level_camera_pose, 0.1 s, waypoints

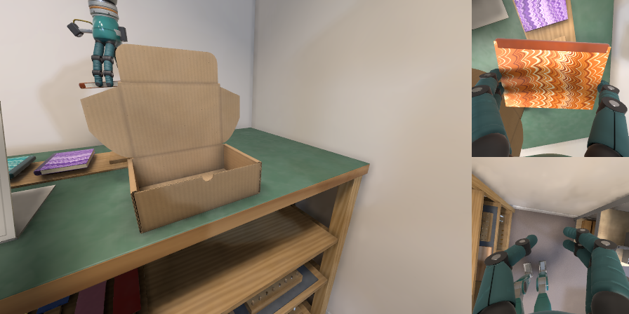R 384 94 59, 38 91 17, 64 -13 -76, 40, tips 0 -30 146, 12 28 146, -12 28 147. L -333 -18 552, -4 100 2, -20 -2 98, 126, tips 0 82 142, 12 -79 143, -12 -80 143. Base. Head 46 20. Camera 1068, 0 35 94, 100 0 0
R596524265538591517564487424040t500500500i500500500m500500500 L417495388496600502480498598126t500500500i500500500m500500500 B500500500 E500500

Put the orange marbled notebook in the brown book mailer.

R596523265538591517564487424041t500499501 L425482377501600507497493600126t500477508i500518506m500517506 E498501
